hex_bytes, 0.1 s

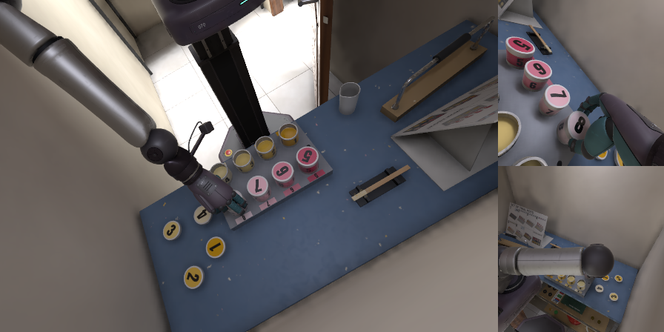R -203 603 190, 0 100 0, 75 -1 -66, 50, tips 16 17 124, 24 82 126, 6 81 125, -10 43 56, -22 42 51. Base. Camera 697, -23 88 41, 97 25 0

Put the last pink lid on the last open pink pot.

7FE7FD807800800800A20800800800800800800800800800800800800800800800800800800
